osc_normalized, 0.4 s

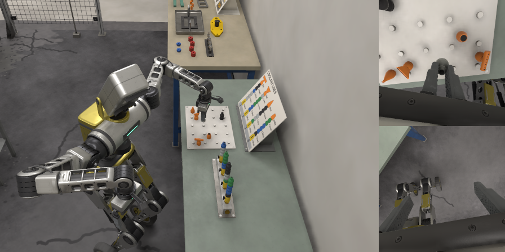R 334 -315 1095, 0 0 -100, 0 -100 0, 110. L 218 484 878, 1 1 -100, 20 -98 -1, 14. Base. Camera 829 -810 2193, -34 63 -70, 86 50 3

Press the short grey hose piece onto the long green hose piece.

[0.000, 0.000, 0.000, 0.000, 0.000, 0.000, -1.00, 0.373, -0.368, 0.263, 0.007, 0.000, 0.061, 1.00, 0.000, 0.000, 0.000]
